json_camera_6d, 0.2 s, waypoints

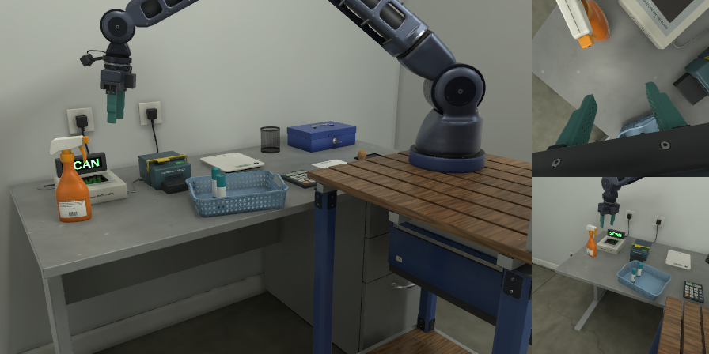R -389 -158 1205, -12 95 29, -2 -29 96, 60. Camera 464, -1 -96 -29
{"arm": {"position": [-0.389, -0.158, 1.205], "rotation": [-0.992, -0.109, -0.059, -0.024, -0.290, 0.957], "gripper": 0.060}}

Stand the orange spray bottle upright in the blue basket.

{"arm": {"position": [-0.453, -0.149, 1.183], "rotation": [-0.978, -0.112, -0.176, -0.137, -0.287, 0.948], "gripper": 0.060}}
